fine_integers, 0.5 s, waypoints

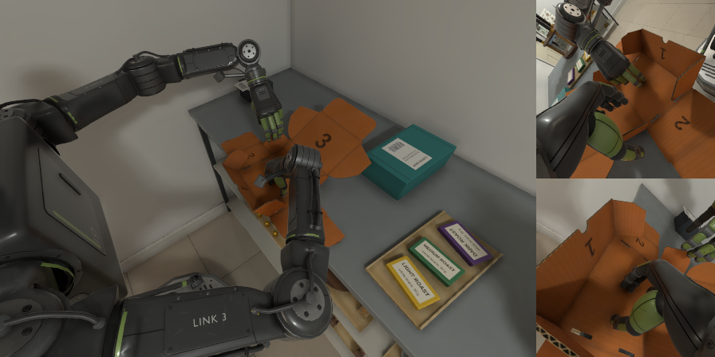R 513 -10 838, 0 0 -100, 11 99 0, 47, tips 15 16 125, 23 77 126, 6 78 125, -10 40 66, -22 39 60. L 583 141 933, 7 0 -100, 26 96 2, 77, tips 15 -1 124, 21 -90 125, 4 -95 125, -13 -94 122, -26 -86 110. Base. Camera 249 -404 1428, 34 56 -75, 81 -58 -7
51290,-979,83758,1774,31336,6,4658,1523,1603,12453,2328,7723,12556,612,7798,12550,-996,4010,6578,-2155,3876,5956,58344,14146,93281,4061,30431,200,7699,1515,-55,12442,2102,-9032,12536,415,-9475,12468,-1265,-9404,12169,-2640,-8604,11004,0,0,0

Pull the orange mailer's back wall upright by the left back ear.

51061,-1415,82486,1781,31450,-463,4799,1564,1603,12459,2261,7895,12578,641,7971,12646,-999,4011,6582,-2109,3887,5929,58342,14211,90032,4193,30409,178,3451,1508,-2204,12440,2098,-6723,12542,419,-7032,12558,-1264,-7057,12173,-2730,-6695,10914,2,12,4
